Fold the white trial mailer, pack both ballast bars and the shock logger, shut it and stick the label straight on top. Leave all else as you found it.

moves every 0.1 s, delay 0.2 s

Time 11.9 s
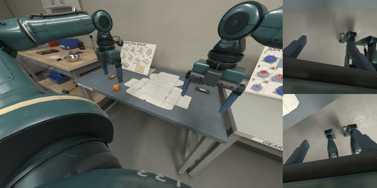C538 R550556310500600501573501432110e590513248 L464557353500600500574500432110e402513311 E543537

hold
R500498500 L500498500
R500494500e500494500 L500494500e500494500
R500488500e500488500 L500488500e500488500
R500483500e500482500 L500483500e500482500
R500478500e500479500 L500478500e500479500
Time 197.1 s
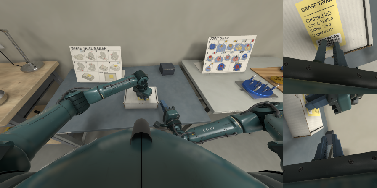C550 R530616331479514597494401513013e606572285 L503634349509598515585501448019e434577301 E500550

hold
R506497501500500500540 L496488498499500500540
R513494501500500500540 L490468495499500500540
R516492501500500500540 L480455492501500499540e471483504
R516492500500500500535 L469458485500500499540
R516492500 L463462484
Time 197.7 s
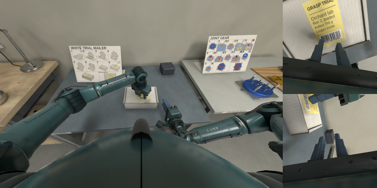C550 R534614331479514597494401513034e610569283 L499623346509598515585500448039e428574302 E500550

R515493500 L466466485
R510495500 L479478490
L492492496
hold
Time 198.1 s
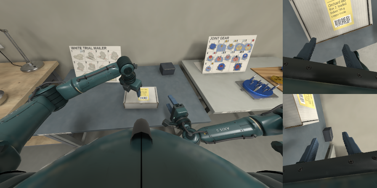C550 R539611331479514597494401513060e615566280 L486611341509598515585500448070e416570300 E500550

hold
hold
hold
hold
R500500499 L500500500
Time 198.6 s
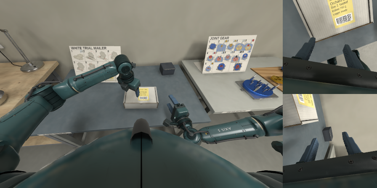C550 R539611331479514597495401513060e615565279 L486610340509599514585500448070e414569299 E500550

hold
hold
hold
hold
hold
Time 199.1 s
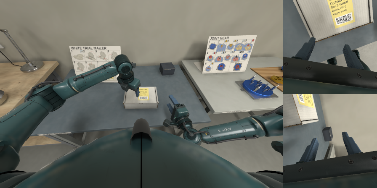C550 R539611330479514597494401513060e615565279 L486610340509599514585500448070e414569299 E500550

hold
hold
hold
hold
